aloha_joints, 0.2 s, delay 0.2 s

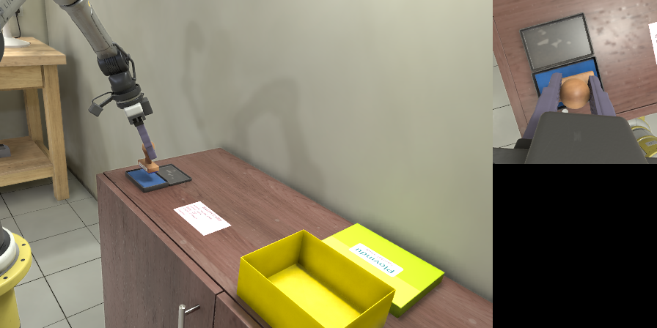R joints -37 18 29 88 -29 37 79, 430 232 890, 33 -12 -94, -34 -94 0, 30. Camera -17 -615 1294, 62 67 -41, 76 -64 10
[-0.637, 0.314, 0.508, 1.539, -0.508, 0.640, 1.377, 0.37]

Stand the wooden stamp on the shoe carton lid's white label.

[-0.445, 0.248, 0.472, 1.588, -0.439, 0.626, 1.127, 0.00]
